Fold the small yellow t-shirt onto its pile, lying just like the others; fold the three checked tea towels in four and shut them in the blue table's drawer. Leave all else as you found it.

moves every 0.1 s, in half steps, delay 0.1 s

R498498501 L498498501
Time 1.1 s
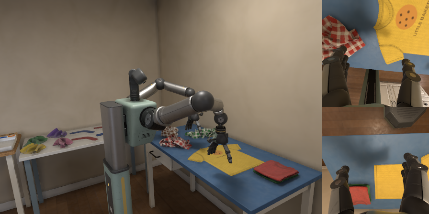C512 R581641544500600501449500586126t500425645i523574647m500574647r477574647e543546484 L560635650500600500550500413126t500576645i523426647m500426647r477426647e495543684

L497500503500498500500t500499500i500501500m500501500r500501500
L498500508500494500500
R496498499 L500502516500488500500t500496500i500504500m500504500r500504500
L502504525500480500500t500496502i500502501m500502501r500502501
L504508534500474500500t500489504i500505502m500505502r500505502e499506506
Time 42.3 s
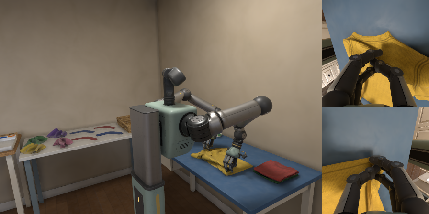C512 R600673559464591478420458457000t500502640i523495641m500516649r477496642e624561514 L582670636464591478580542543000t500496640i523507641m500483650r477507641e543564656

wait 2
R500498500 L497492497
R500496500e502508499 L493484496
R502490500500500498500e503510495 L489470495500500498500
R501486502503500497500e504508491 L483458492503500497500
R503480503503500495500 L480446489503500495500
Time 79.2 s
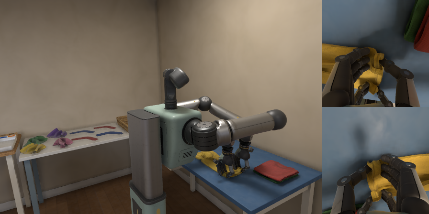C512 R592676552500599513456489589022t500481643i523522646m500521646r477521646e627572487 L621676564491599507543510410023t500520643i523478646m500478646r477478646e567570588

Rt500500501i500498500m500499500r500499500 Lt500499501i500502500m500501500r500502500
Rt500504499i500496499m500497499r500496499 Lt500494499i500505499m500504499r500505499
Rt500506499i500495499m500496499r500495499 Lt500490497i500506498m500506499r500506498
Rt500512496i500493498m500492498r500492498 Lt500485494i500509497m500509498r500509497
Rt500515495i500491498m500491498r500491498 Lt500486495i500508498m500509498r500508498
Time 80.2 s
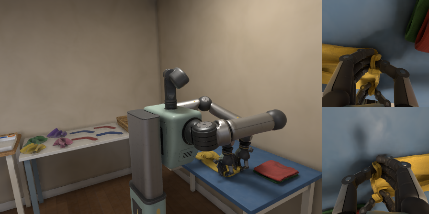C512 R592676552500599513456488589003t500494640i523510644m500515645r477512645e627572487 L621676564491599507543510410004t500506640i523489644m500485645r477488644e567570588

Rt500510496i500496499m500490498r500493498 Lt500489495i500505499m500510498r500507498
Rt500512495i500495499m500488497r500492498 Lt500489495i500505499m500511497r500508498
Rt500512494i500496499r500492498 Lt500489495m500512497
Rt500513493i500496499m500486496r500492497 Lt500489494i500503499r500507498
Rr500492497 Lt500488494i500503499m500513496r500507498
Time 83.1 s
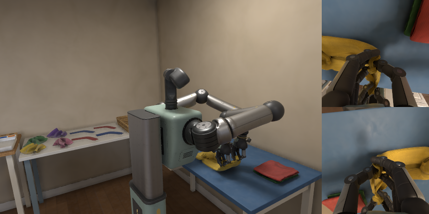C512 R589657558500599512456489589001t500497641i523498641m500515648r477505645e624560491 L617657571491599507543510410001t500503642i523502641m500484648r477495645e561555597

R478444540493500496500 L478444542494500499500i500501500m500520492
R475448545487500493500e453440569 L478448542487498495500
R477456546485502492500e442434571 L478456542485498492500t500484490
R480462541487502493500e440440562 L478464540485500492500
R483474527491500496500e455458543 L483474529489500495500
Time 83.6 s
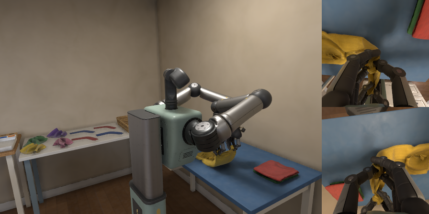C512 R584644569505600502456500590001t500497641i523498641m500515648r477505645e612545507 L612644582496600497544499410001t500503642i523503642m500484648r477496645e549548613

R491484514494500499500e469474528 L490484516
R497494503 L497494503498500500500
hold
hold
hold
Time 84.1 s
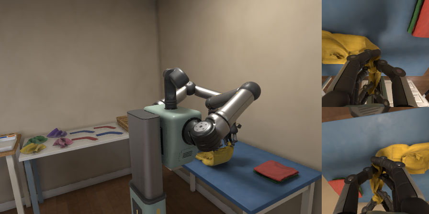C512 R583642572506600499456503590001t500497641i523498641m500515648r477505645e607541510 L611642584497600494544496410001t500503642i523503642m500484648r477496645e547547616

hold
hold
R499498498
hold
R499496498
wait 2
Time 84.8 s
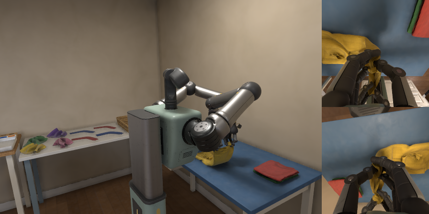C512 R583642572506600499456503590001t500497641i523498641m500515648r477505645e608541510 L611642584497600494544496410001t500503642i523503642m500484648r477496645e547547616

hold
hold
B501506500
B502519500
B503533499
R492500508499500498500 B504545499
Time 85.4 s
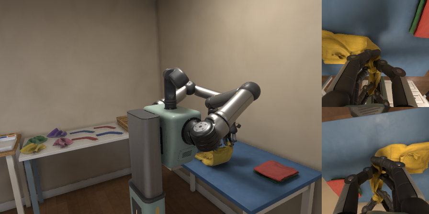C512 R580642577505600500456502590001t500497641i523498641m500515648r477505645e604541516 L609642589497600495543497410001t500503642i523503642m500484648r477496645e544547623

R491500510 B506554500
B506560500
B506561500
B506557499
B506550500
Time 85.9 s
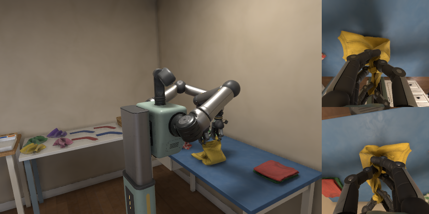C512 R565642610506600499456504590001t500497641i523498641m500515648r477505645e591541545 L594642622497600494543496410001t500503642i523503642m500484648r477496645e531547651

B504541500
B503529500
B501515500
hold
hold
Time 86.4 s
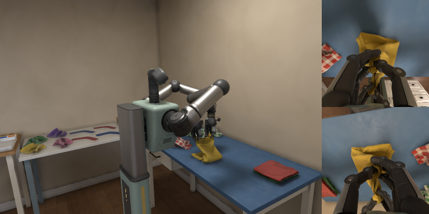C512 R560642619506600499456504590001t500497641i523498641m500515648r477505645e586541557 L589642632497600494544496410001t500503642i523503642m500484648r477496645e525547663

hold
hold
hold
hold
hold
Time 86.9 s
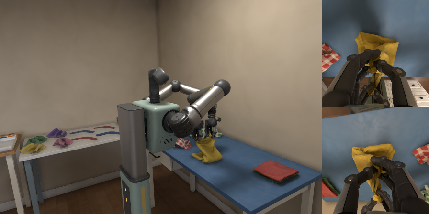C512 R561642619506600499456503590001t500497641i523498641m500515648r477505645e585541557 L589642631497600494544496410001t500503642i523503642m500484648r477496645e525547663

hold
hold
hold
R497502503 L495502503
R494506509 L494506509
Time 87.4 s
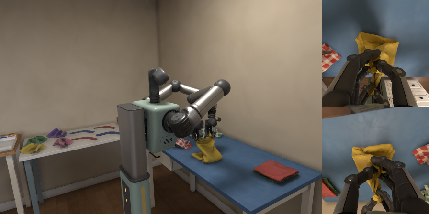C512 R561642619506600500456503590001t500497641i523498641m500515648r477505645e585541557 L589642631497600494543496410001t500503642i523503642m500484648r477496645e525547664

R490514518 L490512518
R486520525 L486520525
R485528529 L483528529
R484532531 L482530531
R485534529 L485532529
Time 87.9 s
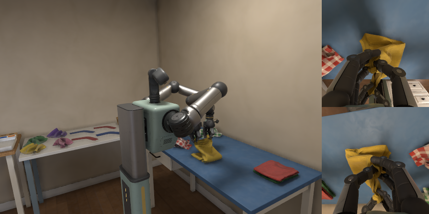C512 R558649626506600499456503590001t500497641i523498641m500515648r477505644e582546565 L586649638497600494544496410001t500503642i523503642m500484648r477496645e522550669

R485536527 L485536527
R486538523495500497500 L486538523493500496500
R489538522487500493500 L489538522485498492500
R489542522482502490500 L486542523481498492500
R489544522480502489500e433532566 L487544522481498492500
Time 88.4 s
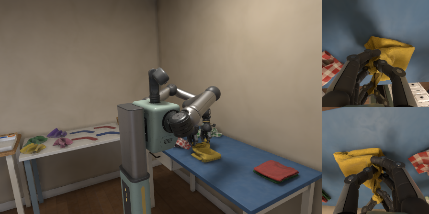C512 R554661633511599489458515589001t500497641i523498641m500515648r477505644e573554579 L583661646502599483544484412001t500503642i523503642m500484648r477496645e516558679

R490540518481500492500e437540559 L490542518482498490500
R493534513485500492500e468572542 L493536513486498491500
R496526501491502496500e495580523 L497526505489500495500
R499516494495502497500e504558509 L500514500493500496500
R501506494e501528504 L500506498
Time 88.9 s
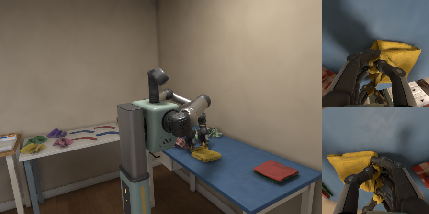C512 R554668636515596478459526588001t500497641i523498641m500515648r477505644e565569588 L582668649508596473543472414000t500503642i523503642m500485648r477496645e510566686

hold
hold
hold
hold
hold
L501496496
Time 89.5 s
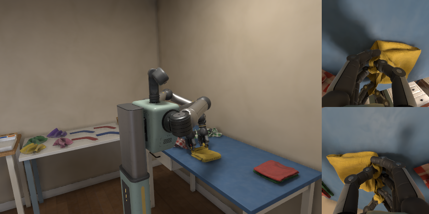C512 R553668636516596479459526587001t500497641i523498641m500515648r477505644e565570588 L582668649508596473543472414000t500503642i523503642m500485648r477496645e509566686

L501496496
hold
hold
hold
R499502498 L499502498
R499504498 L499506498
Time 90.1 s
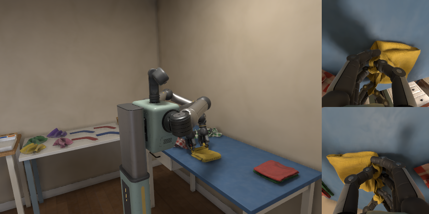C512 R553668636516596479459526587001t500497641i523498641m500515648r477505644e565570588 L582668648508596473543472414000t500503642i523503642m500485648r477496645e510566686

R499504496 L498508500
L498506500
L498504500
hold
R499498498
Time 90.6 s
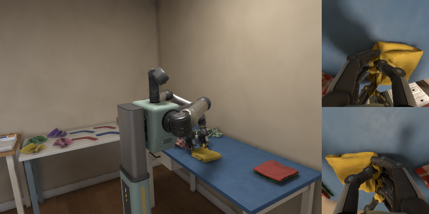C512 R553669636516596479459526587001t500497641i523498641m500515648r477505644e565571588 L582670649508596473543472414000t500503642i523503642m500485648r477497645e510567686

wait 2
R499498498502500500500 L499498498501500502500
R498498500t500512494i500502501m500484494r500494498 L498496500t500487492i500499500m500518493r500506497
R498496500504500501500t500501499i500507503m500490496r500501500e498488500 L498496500502500500500t500498498i500492503m500511496r500499500
R498496501t500493503i500511505m500494498r500505502e496484499 L498498501504500501500t500506502i500489505m500507498r500495502
R498496501503500503500t500487504i500514505m500499499r500509502e498488500 L498498501t500512503i500486505m500502499r500491502
